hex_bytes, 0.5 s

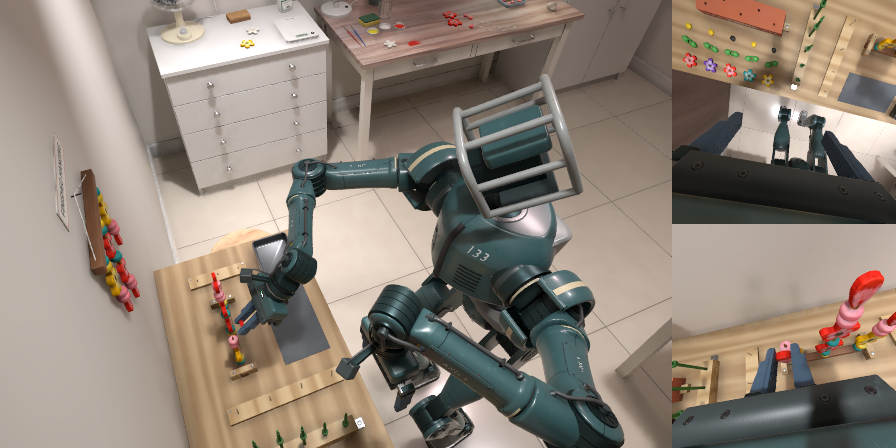R -210 978 532, -65 71 -28, -39 1 92, 19. L 86 797 341, 0 100 0, -41 0 91, 110. Base. Camera 1165, 0 76 65, 100 0 0

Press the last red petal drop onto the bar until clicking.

8927F289B800800800FFF800800800800800800000800800800
